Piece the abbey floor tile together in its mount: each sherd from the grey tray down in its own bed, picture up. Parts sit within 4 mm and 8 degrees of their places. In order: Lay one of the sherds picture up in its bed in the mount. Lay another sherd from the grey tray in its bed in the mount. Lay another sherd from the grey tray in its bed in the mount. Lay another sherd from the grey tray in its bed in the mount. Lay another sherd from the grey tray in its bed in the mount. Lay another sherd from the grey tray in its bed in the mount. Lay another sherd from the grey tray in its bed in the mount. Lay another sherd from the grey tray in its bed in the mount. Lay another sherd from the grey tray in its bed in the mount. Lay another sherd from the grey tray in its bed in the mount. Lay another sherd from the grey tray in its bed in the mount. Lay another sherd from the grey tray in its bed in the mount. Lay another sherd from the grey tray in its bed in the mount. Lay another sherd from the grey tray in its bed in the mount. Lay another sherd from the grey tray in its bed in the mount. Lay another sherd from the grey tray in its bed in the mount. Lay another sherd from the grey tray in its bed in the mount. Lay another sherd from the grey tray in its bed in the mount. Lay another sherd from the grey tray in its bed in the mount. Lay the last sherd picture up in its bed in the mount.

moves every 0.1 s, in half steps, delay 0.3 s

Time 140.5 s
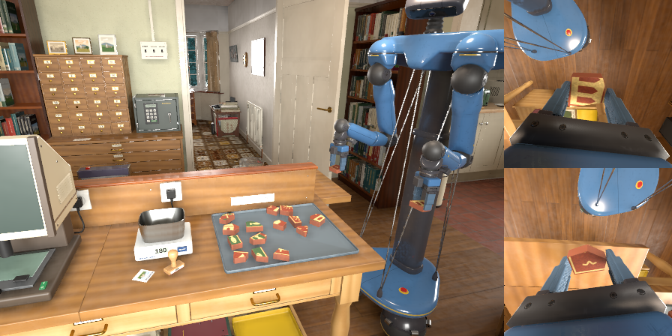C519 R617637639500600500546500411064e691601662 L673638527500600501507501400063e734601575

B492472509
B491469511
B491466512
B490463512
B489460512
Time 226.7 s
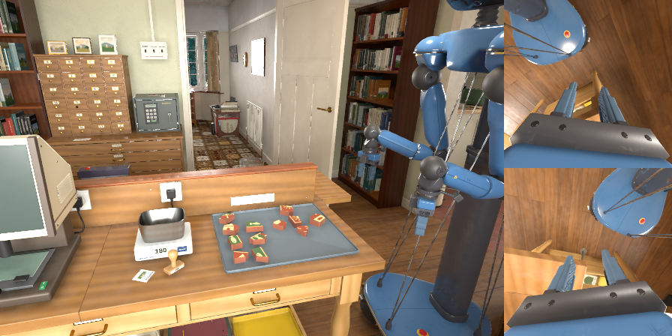C519 R644638600500600500557500418050e720601586 L646638475500600500452500412042e721601489

B497524496
B498521497
B498518498
B499515498
B499512498
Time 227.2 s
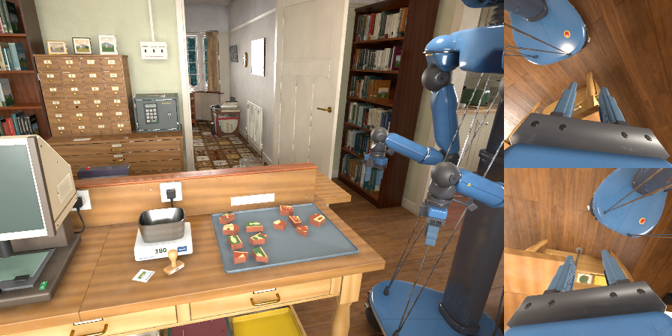C519 R647638587500600500556500417050e722601574 L646638463500600500451500413042e722601476

B499509499
B499506499
hold
B499505498
B498514495
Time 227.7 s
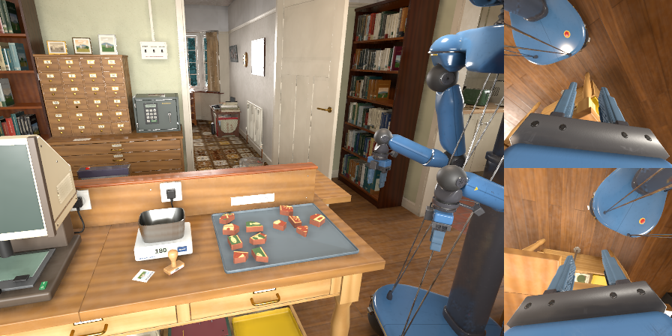C519 R648638581500600500556500417050e723601566 L646638456500600500451500413042e722601469

B497526491
B495536488
R501496490502500499500 B494542486
B494542485
B495537487
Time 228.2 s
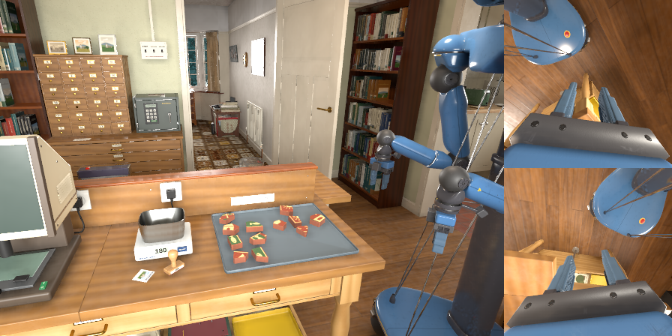C519 R650638573500600499554500416050e726601555 L646638449500600500448500414042e722601458

B496528490
B498517493
B500506497
B501503497
B501507494
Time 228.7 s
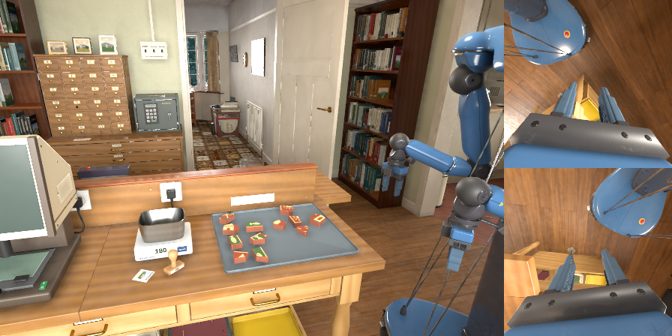C519 R655638556500600500550500413050e729601537 L645638432500600501445500417042e722601439

B501514489
B501521485
B502527482
B503532478
L499500498 B504536474
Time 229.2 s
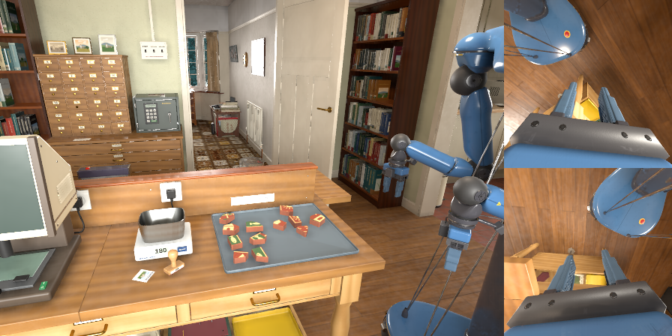C519 R656638555500600500548500412050e729601534 L643638431500600500443500418042e720601436

B505540471
B505544468
B506548465
B506551462
B507554461
